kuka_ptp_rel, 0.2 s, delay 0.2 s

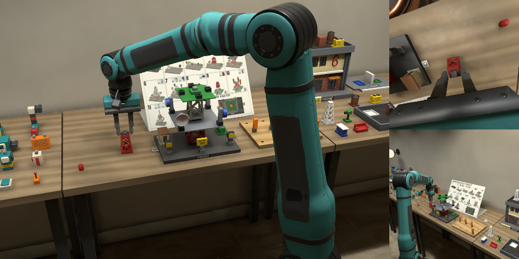R joints -40 9 105 0 66 39, 565 424 78, 0 0 -100, -3 100 0, 30. Camera -605 434 707, 86 -18 -48, -20 -98 0

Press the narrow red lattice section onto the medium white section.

GRIP(0.5)
